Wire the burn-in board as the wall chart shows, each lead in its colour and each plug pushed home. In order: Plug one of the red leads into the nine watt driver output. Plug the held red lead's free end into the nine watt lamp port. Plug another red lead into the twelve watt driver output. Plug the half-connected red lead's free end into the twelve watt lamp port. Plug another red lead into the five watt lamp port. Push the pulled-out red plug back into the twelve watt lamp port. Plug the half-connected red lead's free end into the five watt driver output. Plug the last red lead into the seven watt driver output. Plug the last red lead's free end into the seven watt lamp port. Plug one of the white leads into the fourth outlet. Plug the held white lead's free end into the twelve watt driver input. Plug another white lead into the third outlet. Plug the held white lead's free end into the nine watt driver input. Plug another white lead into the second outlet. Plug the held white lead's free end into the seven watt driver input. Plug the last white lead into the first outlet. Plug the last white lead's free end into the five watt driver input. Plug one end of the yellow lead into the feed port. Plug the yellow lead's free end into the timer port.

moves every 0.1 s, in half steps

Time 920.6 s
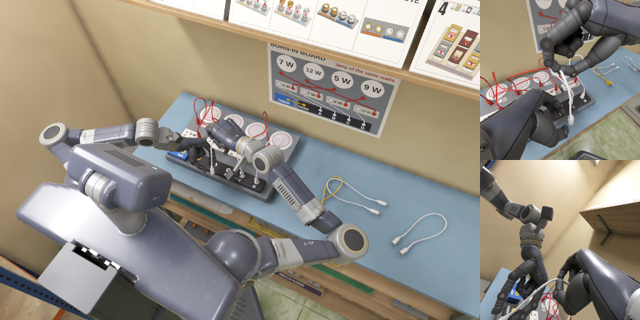C556 R456731428452574547447433552000t518539606i519551608m506545563r489543556l478542551e545734336 L449756418534582454437484424017t515468623i524436625m506436625r490460565l479461559e335721427

L516496484t500495499i500502500m500502500r500500499l500500499
L514498485t500503501i500499501m501499501r500500501l500500501
L510498489i500499500m501500500
L505498492
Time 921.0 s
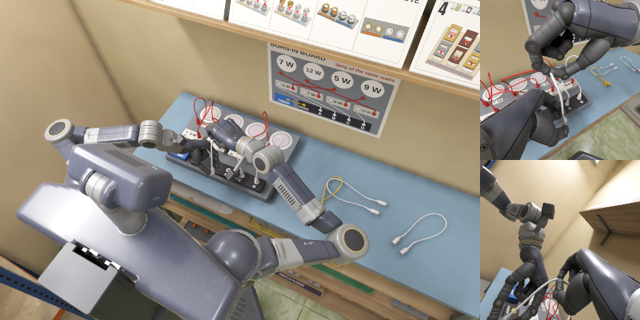C556 R456731428452574547447433552000t518539606i519551608m506545563r489543556l478542551e545734336 L451755416534582454437484424018t515469624i524436626m507436625r490460566l479461560e339721430

hold
hold
Lt500496500i500504500m500504500
Lt500495500
Lt500495500i500504500m500505500
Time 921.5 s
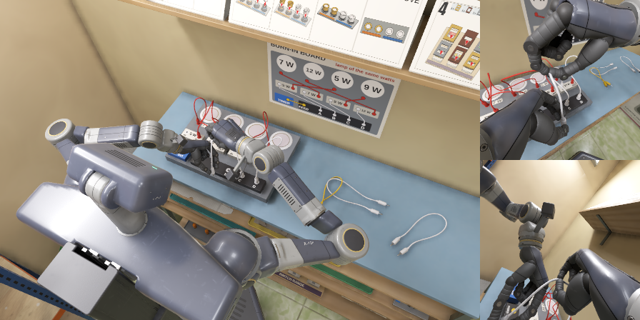C556 R456731428452574547447433552000t518539606i519551608m506545563r489543556l478542551e545734336 L452755415534582454437484424012t515467624i524439625m507439625r490460566l479461560e339721430

Lt500495500i500505500m500505500
Lt500496500m500505500
Lt500499500m500505500
Lt500498500i500501500m499501500
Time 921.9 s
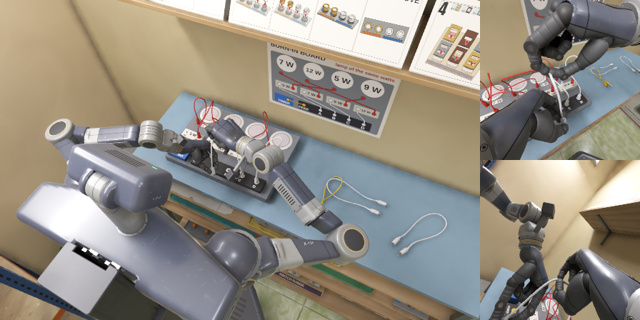C556 R456731428452574547447433552000t518539606i519551608m506545563r489543556l478542551e545734336 L452755415534582454437484424008t515466625i524442626m507444626r490460566l479461560e339721430

Lt500493498i499503499m499502499r500500499l500500499
Lt501487496i499505498m499503498r500500497l501500497
Lt501485495i499507497m500505497
Lt502487495m500506497r500500497l501499497
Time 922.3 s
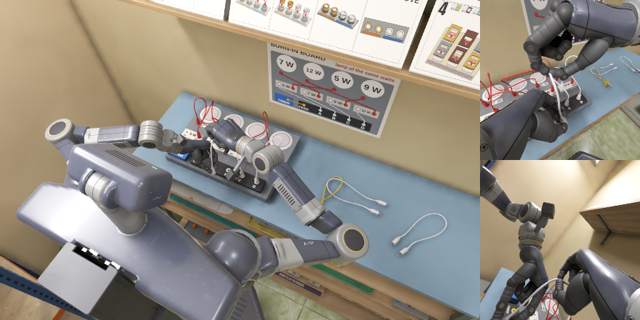C556 R456731428452574547447433552000t518539606i519551608m506545563r489543556l478542551e545734336 L452755415534582454437484424005t515462624i524442625m506443625r490460564l479461557e339721430

Lt502487496i498508498m500507497r500500497l501500497
Lt502488496r500500497
Li498509497r500500497l500500498
hold
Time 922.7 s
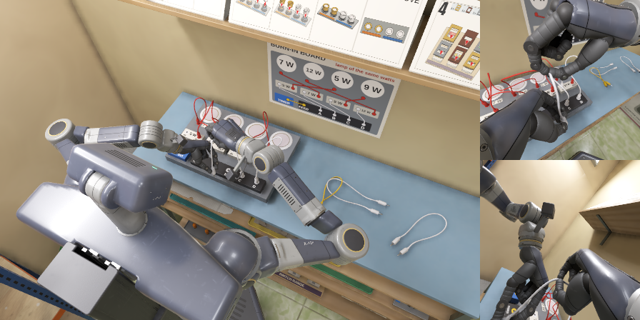C556 R456731428452574547447433552000t518539606i519551608m506545563r489543556l478542551e545734336 L452755415534582454437484424004t515463624i524442626m506444625r490460560l479461554e339721430

Rt500507497 Lr500499497l500500498
R499498498498500497500t499499502i500502501m500500502r500499502l500499501
R499496498494500494500t498483509i497519508m500499504r500499503l501498505 Lr500499498l500499498
R501492497482500483500t496473510i496530508m500499506r500498508l501497506
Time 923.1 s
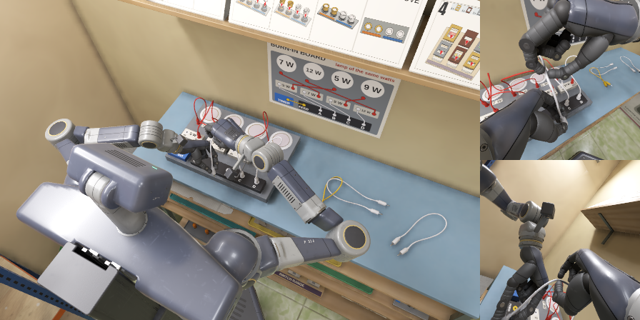C556 R456731428453576545445435553000t517535609i519556611m506545565r490542558l478541552e545731337 L452755415534582454437484424004t515463624i524442626m506444625r490459558l479460552e339721430

R502488496470500469500t496476507i496530507m500498508r500499505l501498506e509382541 Lr499499499
R503480493463500462500t497484503m500499507e497362549 Le503500501
R507468489462500460500t499493501i500507501r500500502e483372545 Lr499499499l500499499
R517450478473500470500l500500502e483406522
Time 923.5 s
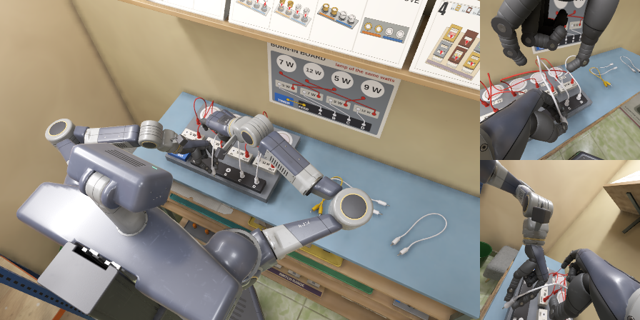C556 R459726426479596520431471567040t513509617i515585618m506543574r490541564l479539558e545704347 L451756415534582454437484424004t515463624i524442626m506444625r490458557l478459551e339721430

R526438470484500482500r500500502e491438496
R526448473492500491500t502500500r500500502
R518464480
R510482489r500499501
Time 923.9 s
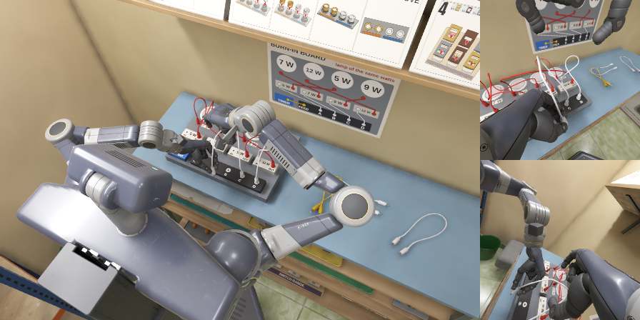C556 R464717421485598515430479568040t515509617i515586618m506543574r490541566l478539560e544695345 L452755415534582454437484424004t515463624i524442626m506444625r490458556l478459551e339721430

hold
hold
hold
R511500491500506500500e505508492
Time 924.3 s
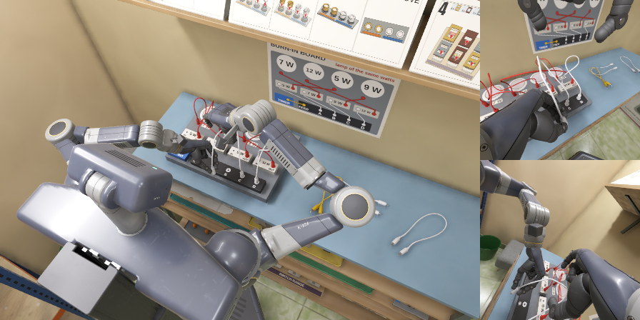C556 R464716420485598515430479569040t515509617i515586618m506543574r490540566l478539560e544695344 L451755415534582454437484424004t515463624i524442626m506444625r490458556l478459551e339721430

R526500482499516498500e511514479 L499502498503498501500
R549500468496530498500e516516457 L499510498505496501500
R569498456496542498500t500502496i500496493e520528444 L498522497509492504500
R589498446495554496500t501511489i501488489e521536431 L495538499520482506500t503488496r500499499
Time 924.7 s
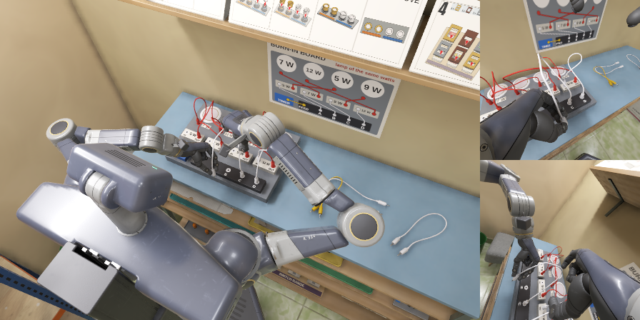C556 R477716413491598516451482585037t515511615i515582614m506543574r490540566l478539560e548699335 L451759416535585461441487420004t515463624i524442626m506444625r490458556l478459551e340721431

R602500441492562495500t501511490i501488491e517518415 L494550506530476510500
R607506438491564496500t501510494i501490497e509516415 L501540521535472512500
R608514439492564498500t501508498i501490500 L510524536534470510500
R612540446490564499500t501509499i501490500 L521510550526478508500
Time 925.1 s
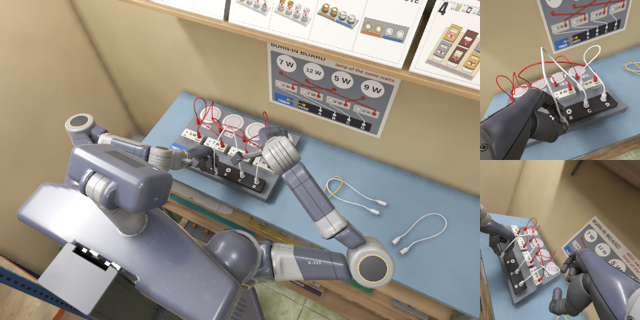C556 R502719400499599513497487599016t517524607i517567608m506543574r490540566l478539560e550704315 L452768423533594489459504409004t515463624i524442626m506444625r490457556l478459551e351723437

R615566454490564499500t501507500i501494500 L528502562518486506500e547492520
R625594471491564501500t501505500i501496500 L534500568509492504500e530486515
R638616492491564501500t500496500i501498499 L536498567e517492509
R645628513492564502500t500498499i501495498m500500498r500500498l501501498 L536498567502500499500e515494505
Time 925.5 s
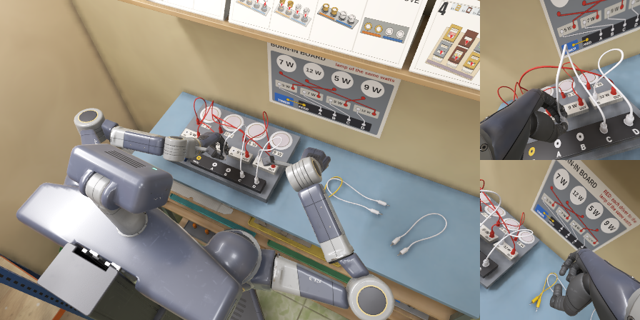C556 R532741395501600505545495589010t517527606i518562608m506543574r490540566l478539560e548712299 L460768438531595496464508407004t515463624i524442626m506444625r490457556l478459551e359722440

R647632523492562502500t500502500i499500500m500500501r501500500l501500500 L535502565e518494506
R630632522494552501500t500504500m500500501 L529508555
R605630519496542500500i499502501r500500501e500556531 L522514540
R566618512497528499500t500501499i500498499m500500499r499500500l500500499e497552525 L512518523
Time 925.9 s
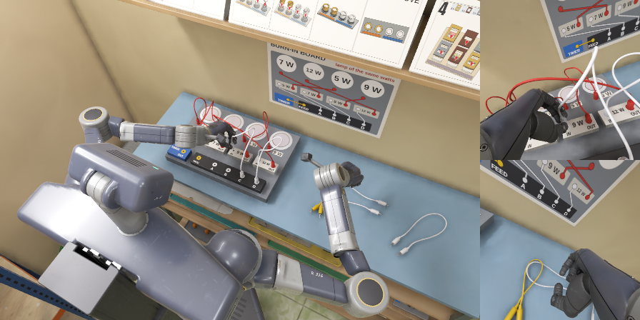C556 R557767399499600501573500568007t517531606i518562608m506543574r491540566l479539560e547724302 L466770449531595497463509407004t515463624i524442626m506444625r490457556l478459551e362722441

R532598506499514498500t500501500i500500499m500501500l500501500e493548516 L503520510t501487495i498508497
R511568503i500501500m500501500e493534509 L499514503
R500542500i500501501m500500501
R497520499 L499502498
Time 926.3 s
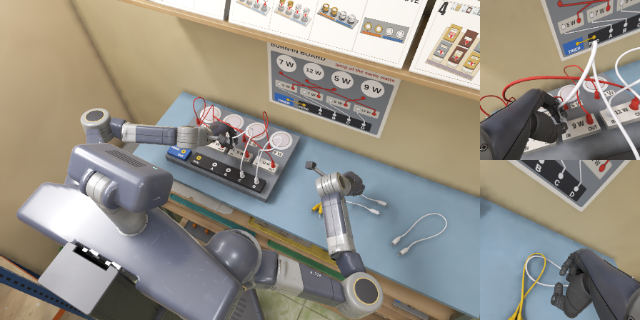C556 R561784400500600500577500564006t517532606i518562608m506544574r490540566l479540560e546731304 L467773451532595497463509407004t514463624i524442626m506444625r490457556l478459551e363723441

Rl500499500
R497500499500502500500
hold
hold
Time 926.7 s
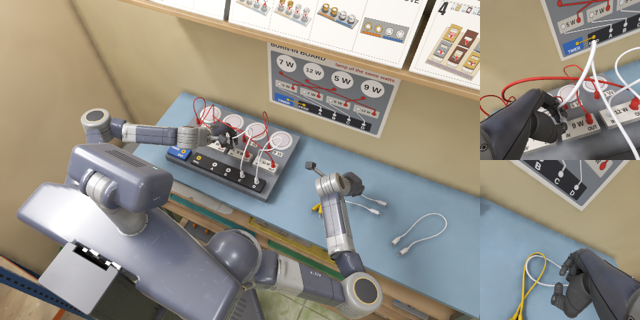C556 R561784400500600500578500563006t517532606i518562608m506543575r490540566l478539560e546732304 L467773451532595497463509407004t514463624i524442626m506444625r490457556l478459551e363723441

hold
R499498498
hold
R497496499
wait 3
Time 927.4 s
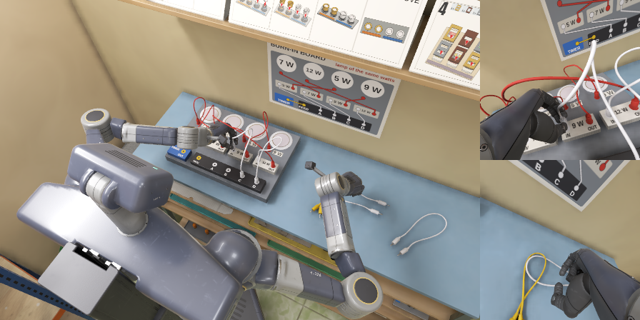C556 R561784400500600500578500563006t517532606i518562608m506543575r490540566l478539560e546732304 L467773451532595497463509407004t514463624i524442626m506444625r490457556l478459551e363723441

L496502498503500501500
L495506499507500500500
L495510499507500500500
L495510499
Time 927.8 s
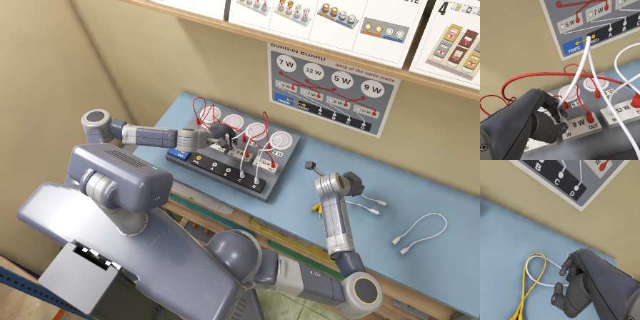C556 R561784400500600500578500563006t517532606i518562608m506543575r490540566l478539560e546732304 L467774451531595500463512408004t514463624i524442626m506444625r490457556l478459551e363724441

L496512498501500502500
L497512499
R500500500 L500510500
hold
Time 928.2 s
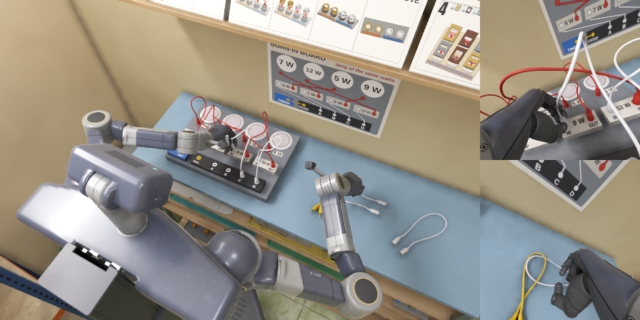C556 R561784400500600500578500563006t517532606i518562608m506543575r490540566l478539560e546732304 L466775451531595502463513408004t514462624i524442626m506445625r490457555l478459551e363725441

hold
L497506499
L497506499t502485495i498509497m499507497
L497510499t503480493i497511496m499509496r500500501
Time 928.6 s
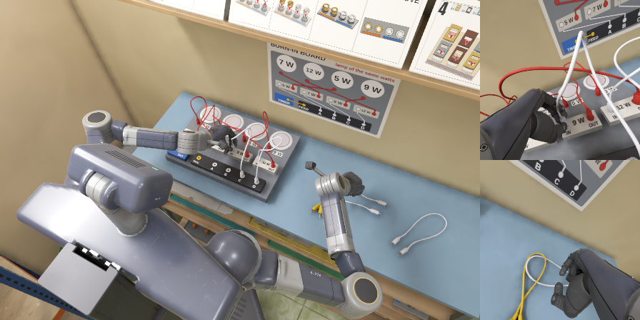C556 R561784400500600500578500563006t517532606i518562608m506543575r490540566l478539560e546732304 L466776451530595502463513408003t514462624i524442626m506445625r490457555l478459551e363725441

L499514498t503479492i497512496m499509495
L499516498
L499518498r500499500
L500520500
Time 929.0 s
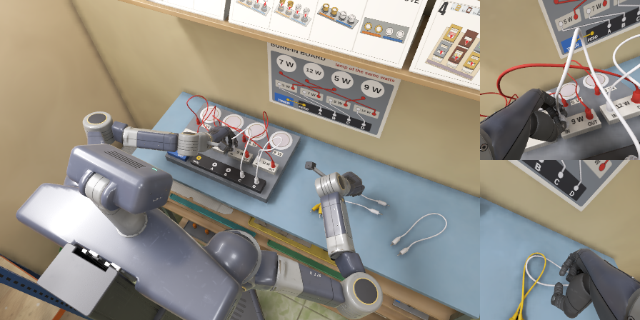C556 R561784400500600500578500563006t517532606i518562608m506543575r490540566l478539560e546732304 L466777450531595502463514408000t514459623i525440626m505450622r490457555l478459551e363727441

L498520504m500503499e502504499
L498522504
L498524504
L498522504
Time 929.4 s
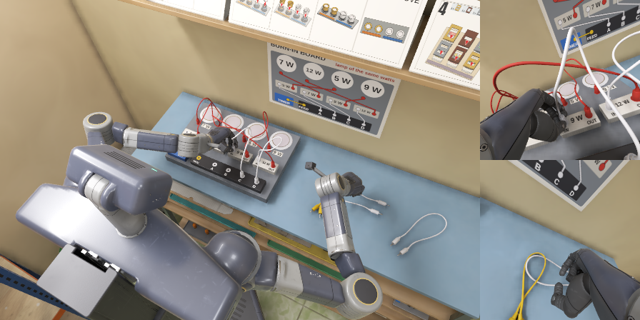C556 R561784400500600500578500563006t517532606i518562608m506543575r490540566l478539560e546732304 L466778450531595502463514408000t514458623i525440627m505451622r490457555l478459551e363727441

L498518504
hold
L498514504
L498506504
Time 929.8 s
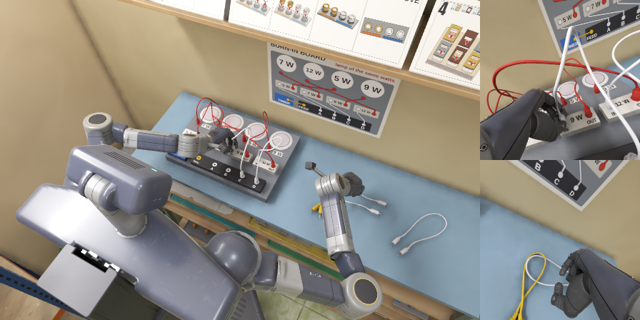C556 R561784400500600500578500563006t517532606i518562608m506543575r490540566l478539560e546732304 L466778450531595502463514408000t514458623i525440627m505451622r490457555l478459551e363727441

L498502504
L499502503
hold
hold
hold
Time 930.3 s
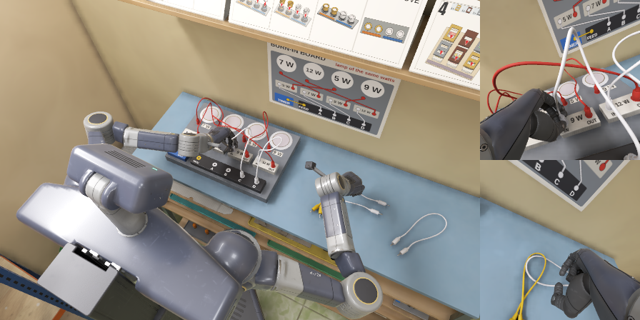C556 R561784400500600500578500563006t517532606i518562608m506543575r490540566l478539560e546732304 L466778450530595501463513408000t514459623i525440627m505451622r490457555l478459551e363727441

R496514500 L500500500
R494530501 L501498497t502490496i498509496m500498500r500501502l500501501
R492548502 L499498498t501504500i499500498m501489502r500502506l501501503
R492560502e491528505 L492496502t501514501i500494499m501483503r500502509l501502507
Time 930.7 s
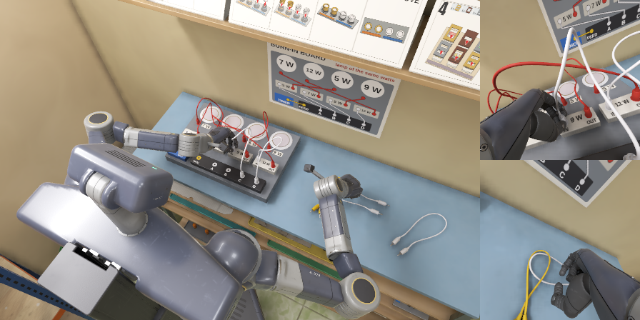C556 R560790401500600500577500563006t517532606i518562608m506543575r490540566l478539560e545736304 L466778450530595501463513408000t514459623i525439626m505449622r490458557l478459552e364727441

R494550501 L476484510t501516502i500494499m501482504r500501509l501501505
R496532500t500504500i500495500 L460474510i499494499m501487502r500500507e457474491
R496516500t500505500 L456474494t500505501i499497500m500496501r500500504l500500502
Ri500495500 L462476472t500501500i499499500m500501500
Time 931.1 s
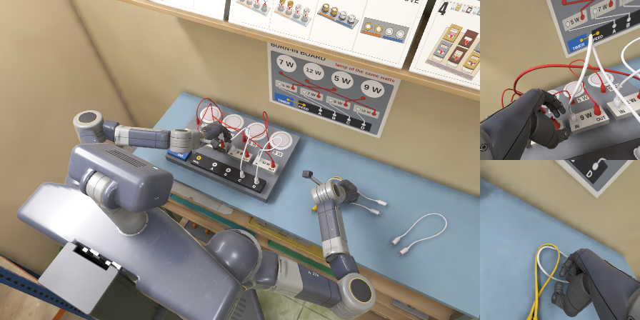C556 R560798401500600500578500563001t517535606i518559608m506543575r490540566l478539560e543739305 L459773450530595501463513408028t515474625i524432625m506431625r490460566l479461557e356723439

Ri500495500 L463480446m500502500l500500502e472498489
Rt500501500i501495500 L458480427i500501500r500500499e475496489
Rt500501500i501495500 L460466430m500503499e482484494
Rt500502500i500496500 L471452448e488476500
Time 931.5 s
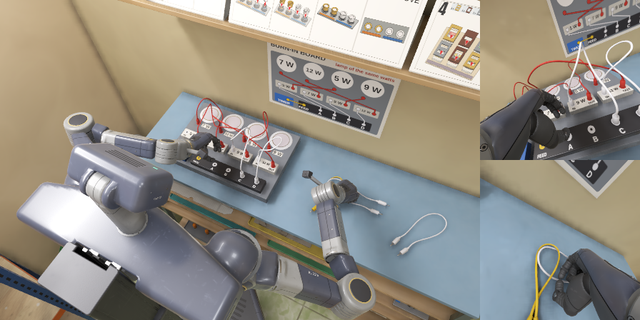C556 R560798401500600501578499563000t517537606i519554608m506543574r490540566l478539560e543740305 L452769438531595501463513408027t515474625i524432625m506432625r490460566l479461559e350721437

Rt500503500i500496500 L481456469e494476501
Rt500504500i500496499 L493468488e499478503
Rt500505500i501496499 L500484496e502490503
R499504498t500501499i500499499 L501494497
